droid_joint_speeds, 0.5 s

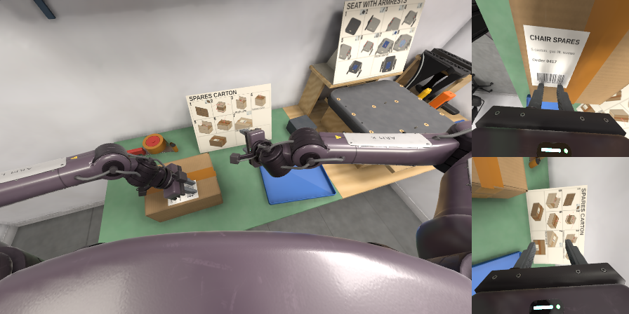R joints 82 48 -102 131 -29 -56 29, 485 -33 1035, 75 32 -57, 55 17 82, 60. L joints 72 77 -100 129 -45 -8 60, 353 167 914, 13 -45 -89, 96 29 0, 26. Torso joints 792. Base. Head 0 57. Camera 126 0 1489, 54 0 -84, 0 -100 0

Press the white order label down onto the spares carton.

[0.00, 0.00, -0.01, 0.00, 0.02, 0.00, -0.02, 0.46, 0.00, 0.01, 0.02, 0.01, -0.01, 0.01, 0.02, 0.76, 0.000, 0.000, 0.000, 0.000, 0.00, 0.00]
